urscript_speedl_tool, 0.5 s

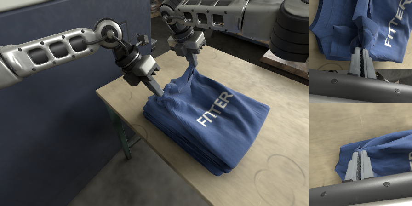R 146 312 475, 45 89 11, 69 -26 -68, 4. L 12 317 324, 57 82 -8, 63 -50 -60, 3. Base. Head 0 49. Camera 1255, 0 75 66, 100 0 0

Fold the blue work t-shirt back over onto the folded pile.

speedl(in_tool([-0.002, -0.013, 0.026, -0.04, 0.02, -0.02]), a=5) # right
rq_move(249) # right
speedl(in_tool([-0.025, -0.020, 0.012, -0.02, -0.07, 0.00]), a=5) # left
rq_move(253) # left
set_base([0.000, 0.000, 0.000])
set_head([0.00, 0.00])
